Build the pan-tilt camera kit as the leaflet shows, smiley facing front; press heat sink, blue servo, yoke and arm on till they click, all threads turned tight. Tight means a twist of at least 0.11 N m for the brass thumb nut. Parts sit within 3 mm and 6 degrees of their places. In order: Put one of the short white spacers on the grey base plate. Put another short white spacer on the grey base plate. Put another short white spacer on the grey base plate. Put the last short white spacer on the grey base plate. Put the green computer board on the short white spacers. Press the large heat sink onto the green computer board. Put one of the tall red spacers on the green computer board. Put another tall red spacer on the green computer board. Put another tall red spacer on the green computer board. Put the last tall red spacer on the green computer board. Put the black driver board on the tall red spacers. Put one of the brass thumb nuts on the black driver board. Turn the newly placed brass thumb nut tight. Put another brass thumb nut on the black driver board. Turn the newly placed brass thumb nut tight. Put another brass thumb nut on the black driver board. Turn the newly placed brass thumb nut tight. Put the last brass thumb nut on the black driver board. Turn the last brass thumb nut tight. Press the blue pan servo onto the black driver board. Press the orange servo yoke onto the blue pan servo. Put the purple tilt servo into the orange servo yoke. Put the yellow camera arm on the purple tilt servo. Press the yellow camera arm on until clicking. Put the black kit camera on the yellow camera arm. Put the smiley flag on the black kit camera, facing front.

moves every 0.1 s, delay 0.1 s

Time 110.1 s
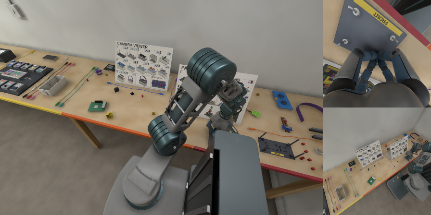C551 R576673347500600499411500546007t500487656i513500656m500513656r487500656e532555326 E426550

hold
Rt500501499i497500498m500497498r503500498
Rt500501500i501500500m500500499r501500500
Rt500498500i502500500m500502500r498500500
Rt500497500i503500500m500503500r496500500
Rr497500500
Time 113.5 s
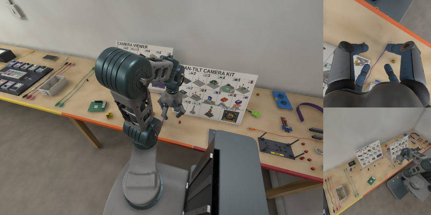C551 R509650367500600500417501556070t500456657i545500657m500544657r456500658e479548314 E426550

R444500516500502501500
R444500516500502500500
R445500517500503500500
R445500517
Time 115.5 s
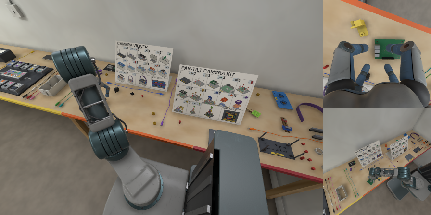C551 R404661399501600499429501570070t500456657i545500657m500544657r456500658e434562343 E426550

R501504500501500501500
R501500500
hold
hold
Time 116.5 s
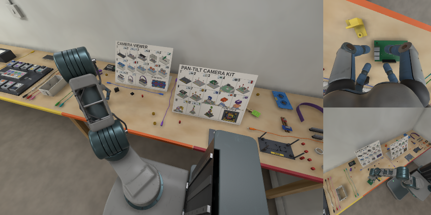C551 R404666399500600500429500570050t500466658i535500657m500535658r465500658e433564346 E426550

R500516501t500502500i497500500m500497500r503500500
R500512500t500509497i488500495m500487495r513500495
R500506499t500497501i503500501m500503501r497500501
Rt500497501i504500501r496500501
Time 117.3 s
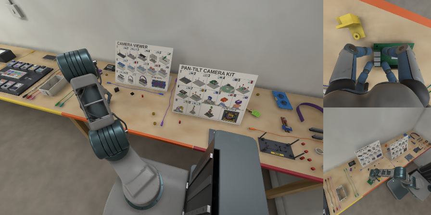C551 R404673400500600500429500570044t500468657i532500657m500531657r468500658e432566348 E426550

R500500501499501499500t500508500i492500500m500492500r509500500
Rt500511500i488500500m500488500r513500500
Rt500512500i488500500m500487500r513500500
Rt500511500i488500500m500489500r511500500
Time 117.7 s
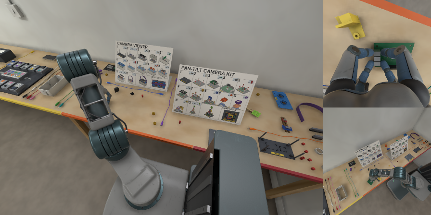C551 R404673400501600499429501571030t500476658i525500658m500525658r476500658e432566348 E426550

Rt500501498i496500497m500496497r504500497
Rt500504496i492500494m500491494r509500494
Rt500506494i488500492m500487491r513500491
Rt500507496i489500494m500488493r512500493
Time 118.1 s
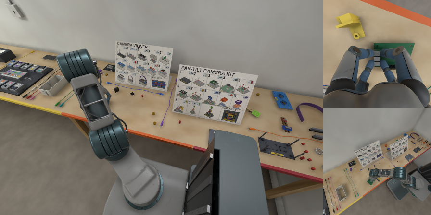C551 R404673400501600499429501571027t500477657i523500657m500523657r477500657e431566348 E426550

hold
R501493499t500505498m500489495r511500495
R501481499
R503467498
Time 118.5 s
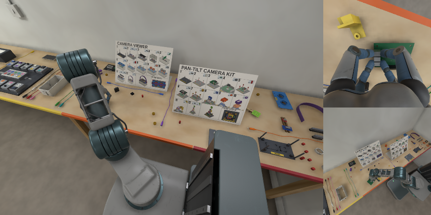C551 R404671400501600499429501571027t500477656i523500657m500523657r478500657e432566348 E426550

R508456496
R520456492500501500500
R535465488500502500500
R547478485500502500500
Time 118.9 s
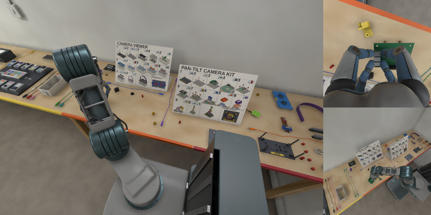C551 R412653397500600500430500572027t500477656i523500657m500523657r478500657e440556338 E426550

R552489483500502500500
R553497481499502500500
R554500481499502500500
R555500482499502500500
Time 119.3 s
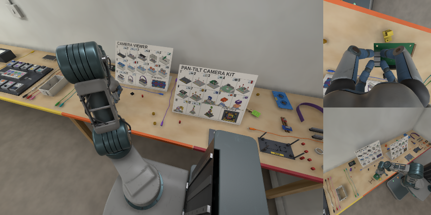C551 R434650389500600500432500573027t500477656i523500657m500523657r478500657e451550328 E426550

R555500482500502499500
R554500482500503499500
R554500482
R555500482499502500500
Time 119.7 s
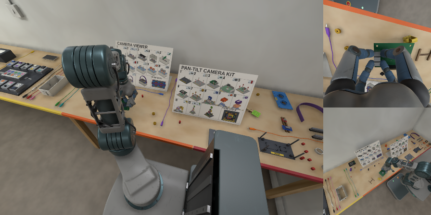C551 R457650381500600501435499576027t500477656i523500657m500523657r478500657e460548319 E426550

R554500481499502500500
R553500481499502500500
R554500482500502499500
R554500482500503499500
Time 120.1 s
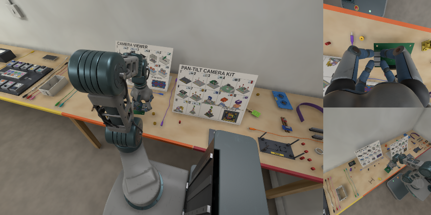C551 R477650374499600500436499577027t500477656i523500657m500523657r478500657e465548314 E426550

R554500482
R554500482499502500500
R554500482499502500500
R554500482500502500500e513500507
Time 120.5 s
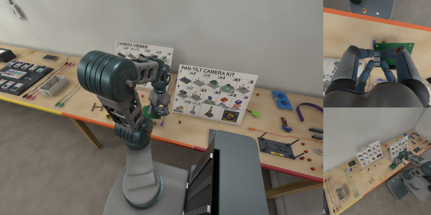C551 R503650365499600500439499579027t500477656i523500657m500523657r478500657e472548312 E426550

R554500481500502499500e511499512
R554500482500503499500e516499514
R554500482
R555500482500502500500
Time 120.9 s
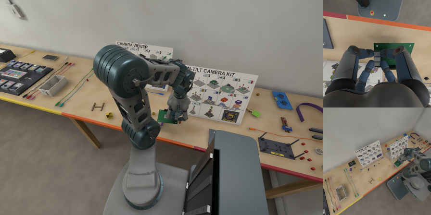C551 R526650358499600500442499581027t500477656i523500657m500523657r478500657e480548317 E426550

R554500482500502500500
R554500482500503499500
R554500482
R554500482500502499500
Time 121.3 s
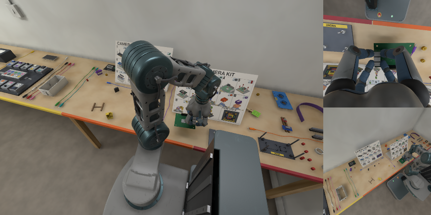C551 R546650351499600500444499583027t500477656i523500657m500523657r478500657e491548319 E426550

R554500482500502500500
R554500482500502500500
R554500481500502499500
R554500481500503499500
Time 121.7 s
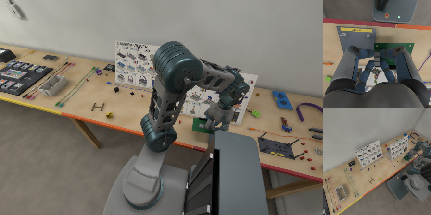C551 R571651342499600500446499584027t500477656i523500657m500523657r478500657e513550321 E426550

R553501482
R550504484500502499500
R543509486500502499500
R530515490
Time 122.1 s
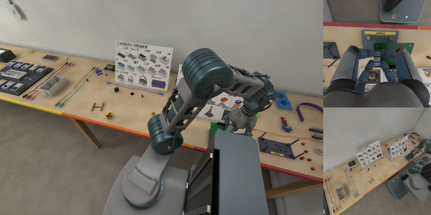C551 R592652335499600500449499586027t500477656i523500657m500523657r478500657e530554319 E426550

R516520494500501500500
R505517498
R500508500500501499500
hold
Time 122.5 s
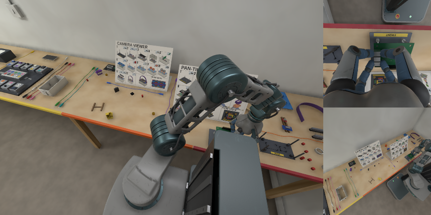C551 R596659333499600500450499587027t500477656i523500657m500523657r478500657e536557319 E426550

hold
R500500500
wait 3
R500501500
R500502499501500501500
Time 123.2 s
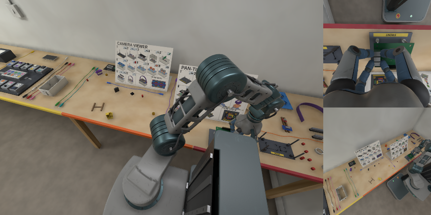C551 R596659333499600500450500587027t500477656i523500657m500523657r478500657e536557319 E426550

R499504499
R499504499
R499504500
R499504499
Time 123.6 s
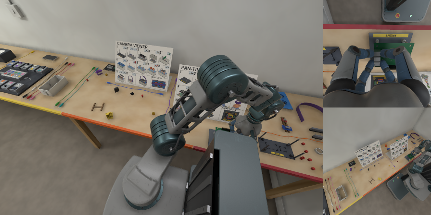C551 R596660333499600501450499587027t500477656i523500657m500523657r478500657e537557319 E426550

R500505499501501501500
R500505499
R500505500500500500500
R500504500
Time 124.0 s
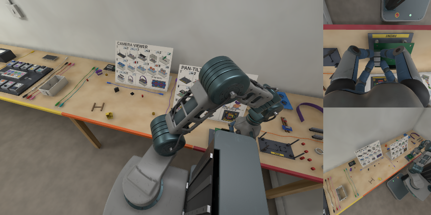C551 R596663333498600502451498587027t500477656i523500657m500523657r478500657e538558319 E426550

R500504500
R500505500
R500505500
R500504500
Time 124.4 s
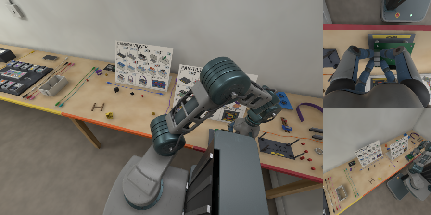C551 R596664333498600501451498587027t500477656i523500657m500523657r478500657e539558319 E426550

R500504500t500504499i489500495r510500496
R500505500
R500505500
R500505500
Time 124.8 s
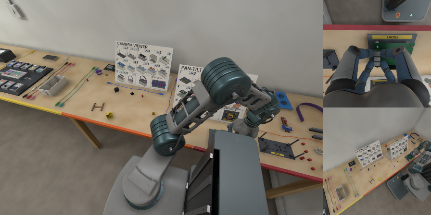C551 R596667333498600501451498587027t500477657i523500657m500523657r477500657e540559319 E426550

R500505500
R500505500
R500504500
R500504500
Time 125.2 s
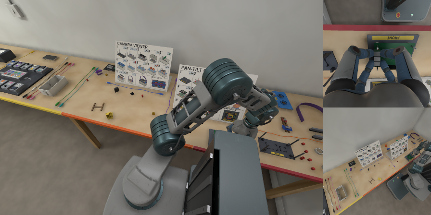C551 R596669333498600501451498587027t500477657i523500657m500523657r477500657e541560320 E426550

R500505500
R500505500
R500504500
hold
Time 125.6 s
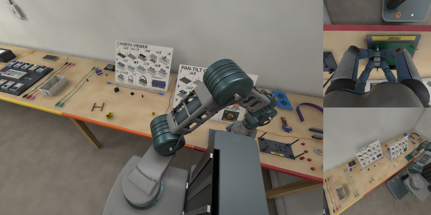C550 R596670333498600501451498587027t500477657i523500656m500523657r477500657e542560320 E426550

R500500500
hold
hold
hold
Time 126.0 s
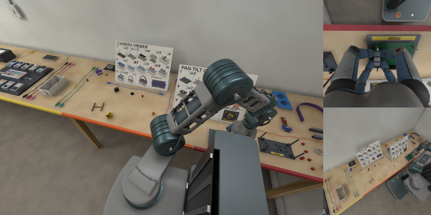C551 R596670333498600501451498587027t500477657i523500656m500523657r477500657e542560320 E426550

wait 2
Ri492500497m500492497r508500497
Rt500501500i497500499m500497499r503500499
Rt500499500i501500500m500501500r499500500
Rt500497500i503500500m500503500r497500500
Rt500495500i505500500m500505500r495500500
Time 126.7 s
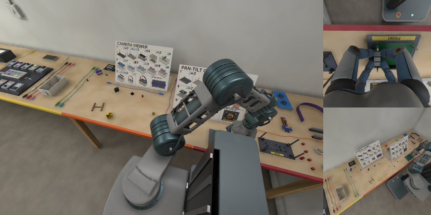C551 R596670333498600501451498587029t500476657i524500657m500524657r476500657e542560320 E426550

Rt500492500i507500500m500507500r492500500
Ri507500500m500507500r493500500
Rt500497500i507500500m500507500r496500500
R500498500t500500501i503500501
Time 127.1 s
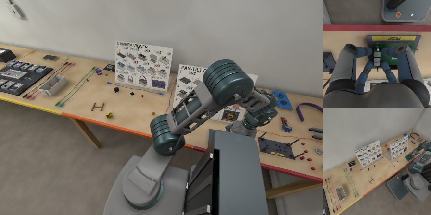C550 R596670333498600501451498587043t500468657i532500657m500530656r468500657e542560320 E426550

R500491501t500500501i500500501
R500482501m500505501
R500474500m500502501
R500472500i499500500m500499501
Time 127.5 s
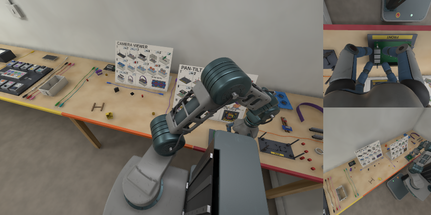C551 R596663333498600501451498587047t500468658i532500658m500535657r468500657e539558319 E426550

R500481500m500497500
R500493500m500497500
hold
hold
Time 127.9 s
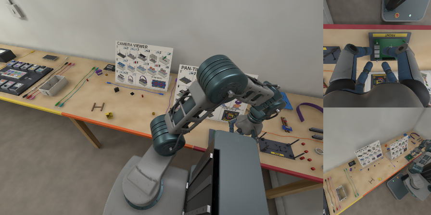C551 R596659333498600501451498587045t500468658i532500658m500532657r468500657e537557319 E426550

hold
R495489503500503500500t500506500i494500500m500495500r504500500
R490477507500506500500
R481467513500508500500t500506500m500495500r504500500
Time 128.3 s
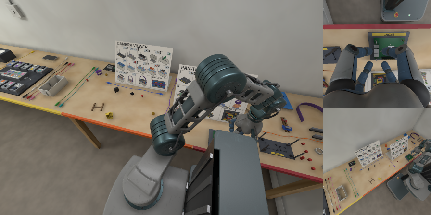C551 R594654334498600501454498589037t500473658i528500658m500529657r471500657e533555319 E426550

R473465518499510500500t500501500i499500500m500499500
R464471524499511500500t500505498i492500497m500493497r507500498
R457480528500511501500t500501500i499500500m500498500r503500500
R454489530500511501500
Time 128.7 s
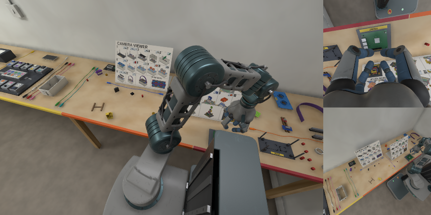C551 R580642344499600501468498595028t500477657i523500656m500524656r476500656e517551321 E426550

R454496531499512501500t500498501r499500501
R453499532499512500500
R453500531500511500500
R452500531500511501500
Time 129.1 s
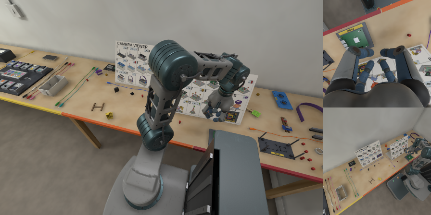C551 R563641355499600500483499599031t500475658i525500657m500525657r475500657e506549323 E426550

R453500531500511501500
R453500532500511500500
R452500532500512500500
R452500531500512501500
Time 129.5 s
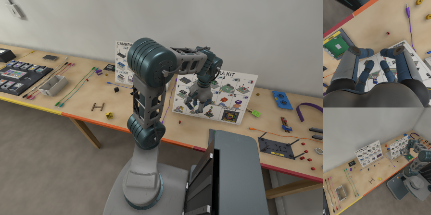C551 R540641370499600501502500600031t500475658i525500658m500525657r475500657e491549326 E426550

R453500531500511501500
R453500532500511500500
R453500532500512500500
R453499532500512500500
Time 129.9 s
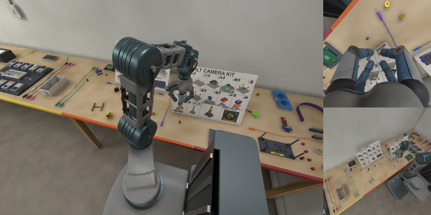C551 R521641384499600500519500598031t500475658i525500658m500525657r475500657e483549329 E426550

R453499531500511500500
R453500531500511500500
R453500531501512500500
R453500532501512500500
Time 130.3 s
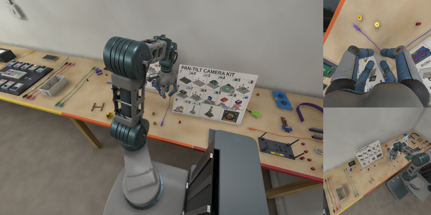C551 R501641397500600500535500594031t500475658i525500658m500525657r475500657e476551334 E426550

R453500532501511501500
R453500532500511501500
R454500531500512500500
R453500531500512500500
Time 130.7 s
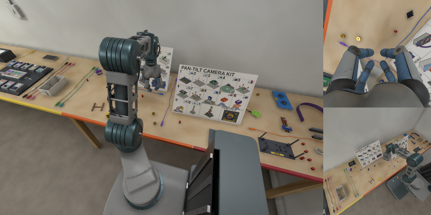C551 R483641409499600500548501588031t500475658i525500658m500525657r475500657e471553341 E426550

R453500531501511500500
R454503532501511500500
R455508530501512500500
R460520527501512500500
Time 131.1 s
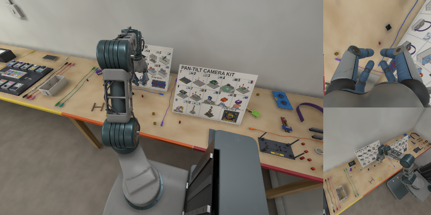C551 R464642422500600500562500578031t500475658i525500658m500525657r475500657e464559351 E426550

R468532521500511500500
R482540513500510501500
R493541505501509501500
R500535501501507500500
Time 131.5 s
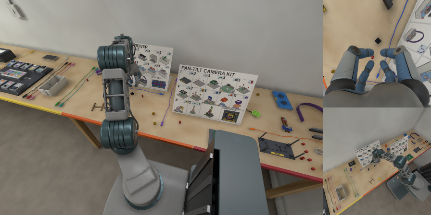C551 R452657430500600499575501566031t500475658i525500658m500525657r475500657e457569362 E426550

R501526500501505500500
R501515500501503500500
hold
hold
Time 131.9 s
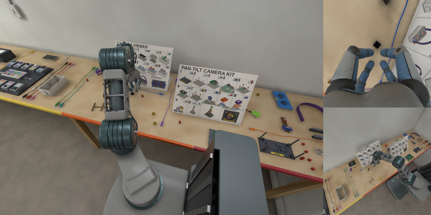C551 R452665430500600500578500562031t500475658i525500658m500525657r475500657e457572364 E426550

hold
hold
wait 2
R491507501500495500500
R482513501500490500500
